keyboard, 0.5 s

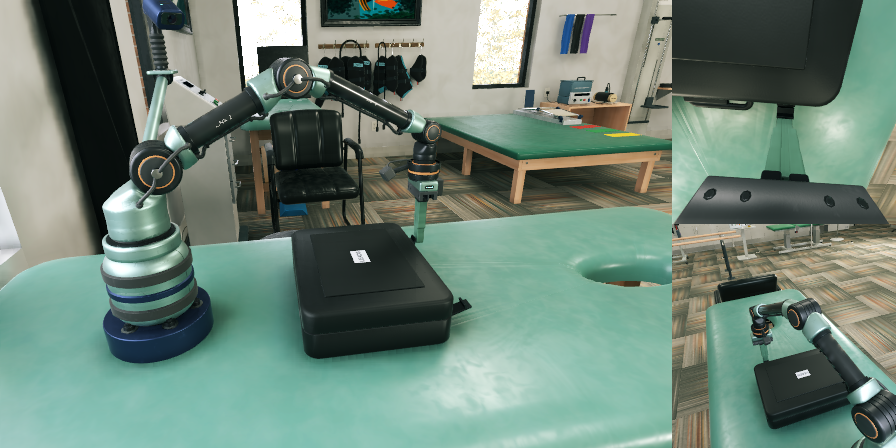R 177 381 833, -1 100 0, -14 0 99, 0. Camera 451, -1 38 92, 100 2 0

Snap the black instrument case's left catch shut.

> a7 r3 s1
